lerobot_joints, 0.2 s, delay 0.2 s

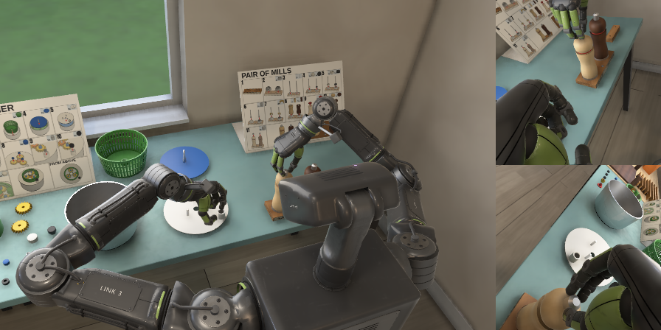R joints 73 36 -50 80 100 -93 -50, 512 -155 185, 0 0 -100, -4 100 0, 12, tips 15 33 125, 24 60 125, 6 61 126, -10 40 66, -21 39 59. L joints 99 62 -87 123 108 -55 24, 371 104 217, -28 -28 -92, -71 70 0, 14, tips 18 -26 107, 17 -68 108, 6 -44 74, -10 -40 66, -22 -39 59. Torso joints 369. Base. Camera -336 341 1079, 68 -29 -67, -34 -94 6
{"right_j1.pos": 73.0, "right_j2.pos": 36.0, "right_j3.pos": -50.3, "right_j4.pos": 79.8, "right_j5.pos": 100.3, "right_j6.pos": -93.3, "right_j7.pos": -50.2, "right_grip.pos": 13, "right_thumb_x.pos": 15.3, "right_thumb_y.pos": 33.1, "right_thumb_z.pos": 124.7, "right_index_x.pos": 23.9, "right_index_y.pos": 60.3, "right_index_z.pos": 125.2, "right_middle_x.pos": 6.0, "right_middle_y.pos": 60.8, "right_middle_z.pos": 125.6, "right_ring_x.pos": -9.7, "right_ring_y.pos": 40.1, "right_ring_z.pos": 65.7, "right_little_x.pos": -21.3, "right_little_y.pos": 38.6, "right_little_z.pos": 59.5, "left_j1.pos": 99.5, "left_j2.pos": 61.7, "left_j3.pos": -87.3, "left_j4.pos": 123.5, "left_j5.pos": 107.5, "left_j6.pos": -54.8, "left_j7.pos": 23.9, "left_grip.pos": 15, "left_thumb_x.pos": 17.6, "left_thumb_y.pos": -26.3, "left_thumb_z.pos": 106.5, "left_index_x.pos": 17.3, "left_index_y.pos": -67.5, "left_index_z.pos": 107.7, "left_middle_x.pos": 6.2, "left_middle_y.pos": -43.7, "left_middle_z.pos": 74.1, "left_ring_x.pos": -9.6, "left_ring_y.pos": -39.9, "left_ring_z.pos": 66.1, "left_little_x.pos": -21.5, "left_little_y.pos": -38.8, "left_little_z.pos": 59.5, "t1.pos": 368.8, "forward.pos": 0.0, "left.pos": 0.0, "turn_left.pos": 0.0}

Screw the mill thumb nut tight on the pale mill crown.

{"right_j1.pos": 73.6, "right_j2.pos": 35.0, "right_j3.pos": -50.6, "right_j4.pos": 77.9, "right_j5.pos": 100.9, "right_j6.pos": -95.2, "right_j7.pos": -53.5, "right_grip.pos": 0, "right_thumb_x.pos": 16.2, "right_thumb_y.pos": 50.2, "right_thumb_z.pos": 118.7, "right_index_x.pos": 22.1, "right_index_y.pos": 54.1, "right_index_z.pos": 123.5, "right_middle_x.pos": 5.5, "right_middle_y.pos": 52.8, "right_middle_z.pos": 122.4, "right_ring_x.pos": -9.7, "right_ring_y.pos": 40.2, "right_ring_z.pos": 62.8, "right_little_x.pos": -20.3, "right_little_y.pos": 38.6, "right_little_z.pos": 56.6, "left_j1.pos": 99.5, "left_j2.pos": 61.7, "left_j3.pos": -87.3, "left_j4.pos": 123.5, "left_j5.pos": 107.6, "left_j6.pos": -54.8, "left_j7.pos": 23.8, "left_grip.pos": 15, "left_thumb_x.pos": 17.6, "left_thumb_y.pos": -26.2, "left_thumb_z.pos": 106.5, "left_index_x.pos": 17.3, "left_index_y.pos": -67.6, "left_index_z.pos": 107.6, "left_middle_x.pos": 6.1, "left_middle_y.pos": -43.8, "left_middle_z.pos": 74.2, "left_ring_x.pos": -9.7, "left_ring_y.pos": -39.8, "left_ring_z.pos": 66.1, "left_little_x.pos": -21.3, "left_little_y.pos": -38.7, "left_little_z.pos": 59.5, "t1.pos": 368.8, "forward.pos": -0.1, "left.pos": 0.0, "turn_left.pos": 0.0}
